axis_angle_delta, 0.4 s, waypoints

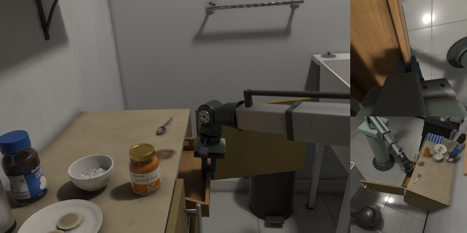R 688 -411 678, 8 0 -100, -100 0 -8, 16. Camera 641 458 1277, 15 -90 -41, -99 -12 -8

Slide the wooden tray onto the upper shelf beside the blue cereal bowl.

position: 1.8 -0.1 -0.1; rotation: 0.09 -1.00 0.03 0.8; gripper: 0.0
